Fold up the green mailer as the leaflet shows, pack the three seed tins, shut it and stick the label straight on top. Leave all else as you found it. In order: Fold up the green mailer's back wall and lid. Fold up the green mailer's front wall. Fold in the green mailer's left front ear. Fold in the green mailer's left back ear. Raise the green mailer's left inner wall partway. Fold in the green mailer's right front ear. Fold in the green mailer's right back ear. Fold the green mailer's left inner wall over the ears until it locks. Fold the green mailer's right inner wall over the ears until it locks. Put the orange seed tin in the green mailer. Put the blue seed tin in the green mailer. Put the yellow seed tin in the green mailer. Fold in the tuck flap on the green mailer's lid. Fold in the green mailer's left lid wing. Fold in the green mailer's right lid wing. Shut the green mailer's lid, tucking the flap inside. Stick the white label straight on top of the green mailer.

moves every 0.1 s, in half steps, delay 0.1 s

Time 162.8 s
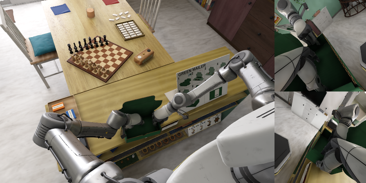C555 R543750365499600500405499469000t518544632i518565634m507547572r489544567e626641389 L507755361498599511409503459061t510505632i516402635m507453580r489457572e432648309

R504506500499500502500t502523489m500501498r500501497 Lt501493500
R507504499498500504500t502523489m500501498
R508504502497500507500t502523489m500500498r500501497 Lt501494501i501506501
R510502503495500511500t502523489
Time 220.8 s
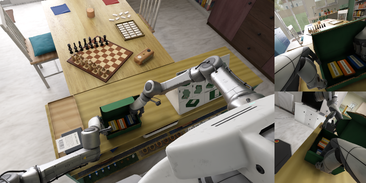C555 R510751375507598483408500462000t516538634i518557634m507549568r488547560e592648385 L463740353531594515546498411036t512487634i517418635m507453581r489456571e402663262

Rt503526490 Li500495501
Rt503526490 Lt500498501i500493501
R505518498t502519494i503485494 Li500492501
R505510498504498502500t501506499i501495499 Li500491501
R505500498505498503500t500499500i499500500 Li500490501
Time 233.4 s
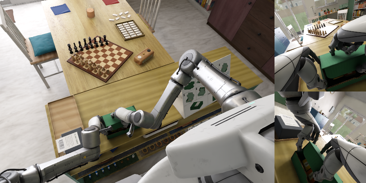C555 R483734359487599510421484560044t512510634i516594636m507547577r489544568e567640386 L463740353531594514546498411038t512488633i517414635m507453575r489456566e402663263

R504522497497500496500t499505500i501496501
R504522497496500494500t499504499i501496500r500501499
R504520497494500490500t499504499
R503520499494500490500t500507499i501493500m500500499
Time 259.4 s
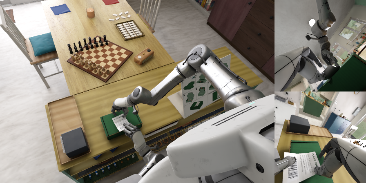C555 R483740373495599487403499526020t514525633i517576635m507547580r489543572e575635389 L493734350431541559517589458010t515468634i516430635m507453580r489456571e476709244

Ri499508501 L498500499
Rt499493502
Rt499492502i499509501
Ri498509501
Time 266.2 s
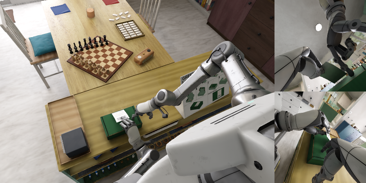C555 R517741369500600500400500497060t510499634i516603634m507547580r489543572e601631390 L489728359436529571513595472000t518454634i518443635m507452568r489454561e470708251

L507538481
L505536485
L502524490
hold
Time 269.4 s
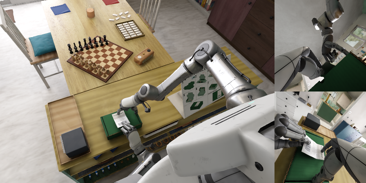C555 R495740376500600500400500497060t510499634i516603635m507547580r489543572e582631391 L490737356436532570514594470000t518455634i518442635m507452568r489453560e473709250

L497492501495500497500t500503500i500497500
L497490501493500497500t499509500i499493500m500501503r500501503
L497490501493500497500t498514500i499489500m500503505r500501506
Ri501501500 L497488501495500497500t498515500m500501507
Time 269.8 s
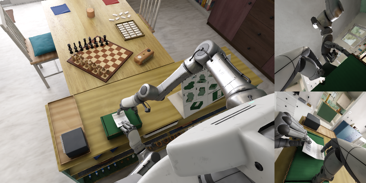C555 R495740376500600500400500498060t510499634i516603635m507547580r489543572e582631391 L490736356437536569516593466000t517459634i518439635m507452569r489453561e472709248

L497490501496500498500t498512500i499495501r500501506
L497490501496500498500m500500503r500502505
L497492501i499500500m500500502r500502504
L498494499t500500499m500500502
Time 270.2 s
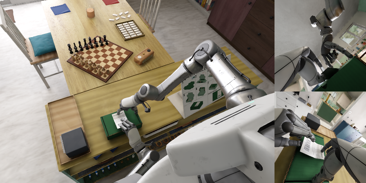C555 R495740376500600500400500497060t510499634i516603635m507547580r489543572e582631391 L489734357437540567517591463016t514474634i517430636m507453575r489455569e471709248

Rt500499499 Lt501498500m500500502
Lt501497500m499500502r500500501
Lt501496500m499500502
Ri501500501 Lt501496500m500500502
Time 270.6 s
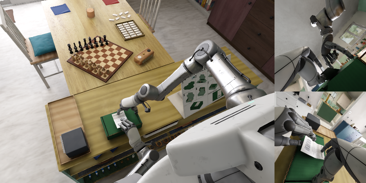C555 R495740376500600500400500497060t510499633i516603635m507547580r489543572e582631391 L489733357438540567518591462016t515474634i516430635m507454577r489456571e471709247

Lt501496500m500499502
Rt500500501 Lt501496500
hold
Lt500497500
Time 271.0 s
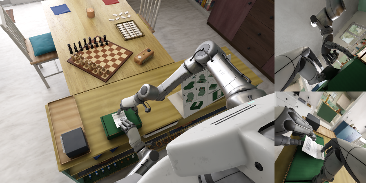C555 R495740376499600500400499497060t510498633i516603636m507547580r489543572e582631391 L489733357437540567518591462012t515470634i516430635m507453580r489456571e471709247

Ri500502499
Rt500505500i500498500m500500499r500500499 L501500498
Rt500510501i500493501m500500497r500500497 L503498495e496498503
Rt500513501i500489502m500500496 L506498492
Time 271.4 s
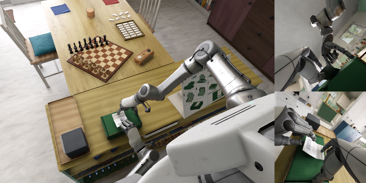C555 R495740376500600500400500497060t510499634i516603636m507547580r489543572e582631391 L489734357437540567518591462010t516468634i516430635m507453580r489456571e471709247

Rt500509501i500491501r500500497 L508496488
Rt499493499i500501499m500500503r500500502 L509496486t500498500
R505514498i500503499 L508496488
Rt498488498 L506496492
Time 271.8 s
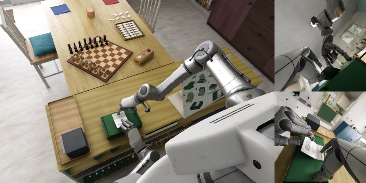C555 R494740376499600500400499497049t512509635i517600636m507547577r489543568e582631391 L490733356437540567518591462012t515470635i516430635m507453580r489456571e471709247

Rt499496499
Ri499503500 Lt501496499
Lt500499499
Rt499497500
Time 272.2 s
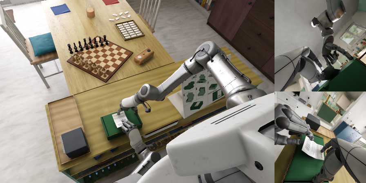C555 R495740376499600500400499497058t510501634i517602636m507547581r489543571e583632390 L491733355437540567518591463010t515468635i516430635m507453580r489456571e471709246

R500514500502502492500t499496500i498503499 L498500499t500502500
R499516502501502489500 L499502497
R499516502501500489500 L501502494
Rt500501500 L503502493
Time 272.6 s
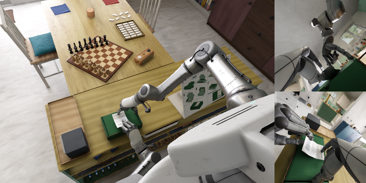C555 R495740376500600500400500497061t510498634i516603636m507547581r489543571e582631391 L491733355437540567518591462011t515468634i516430635m507453580r489456571e471709246

L503500495
L503500495
L502500492
Ri498504499 L502500492
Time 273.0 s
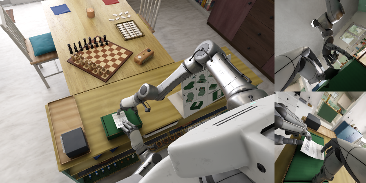C555 R495740376500600500400500496060t510499634i516602635m507547581r489543571e581631391 L492733353438540567518591462011t515468634i516430635m507453580r489456571e472709245

L501500494
hold
hold
hold
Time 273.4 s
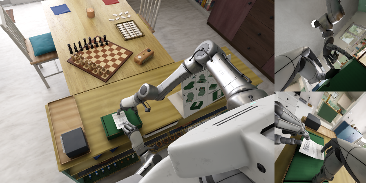C555 R495740376500600500400500496060t510499634i516603635m507547581r489543571e581631391 L493734352438540567518591462011t515468634i516430635m507453580r489456571e472709245

L500500496
L501500494
L502500492
L502500492
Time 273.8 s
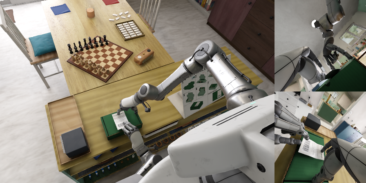C555 R495740376500600500400500496060t510499634i516603635m507547581r489543571e581631391 L493734352438540567518591462011t515468634i516430635m507453580r489456571e472709244

Ri498504499 L502500490
L502500490
L502500492
L502500492
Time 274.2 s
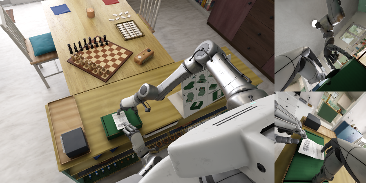C555 R495740376500600500400500496060t510499634i516603635m507547581r489543571e581631391 L494734350438540567518591462011t515468634i516430635m507453580r489456571e473709243

hold
hold
hold
R500506500i498504500 L498498486
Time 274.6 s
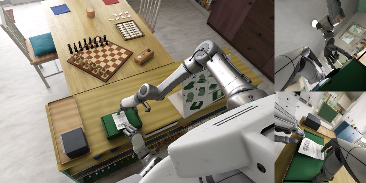C555 R495740376500600500400500496060t510499634i516603635m507547581r489543571e581631391 L495734349438540567518591462011t515468634i516430635m507453580r489456571e473709242

R500496500 L500496471e489500481
R498484499 L500494462
R502476492501502494500 L497492461
R509474471501504494500i501497500e467450504 L476488458
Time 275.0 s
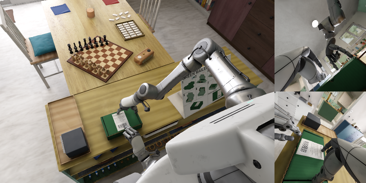C555 R495739377503600500400503497062t510499634i515607635m507547581r489543571e579628391 L494733345438540567518591462011t515468634i516430635m507453580r489456571e471709239

R516478452502504492500e463450502 L449486454
R519482442500504491500i502497500e462458500 L434484453
R519486442500504491500i501499500e468472498 L431482454
R515498454e481492498 L431482454
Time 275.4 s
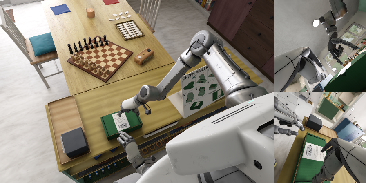C555 R498735369507600500400507500060t510499634i516604635m507547581r489543571e573618392 L486730336438540567518591462011t515468634i516430635m507453580r489456571e463707229

R513514468e490512498 L435484456
R508522484 L448486469
R503524493 L461490479
R501524498 L468492485
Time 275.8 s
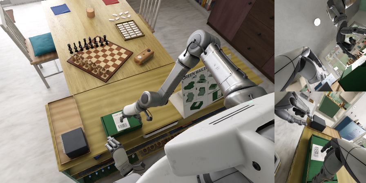C555 R500737362509600500400509501060t510499634i516603635m507547581r489543571e571619391 L473727327438540567518591462011t515469634i516430635m507453580r489456571e451702220

R501522498 L471492486
R501514498 L483494490500500500500
R503510499
R503496499
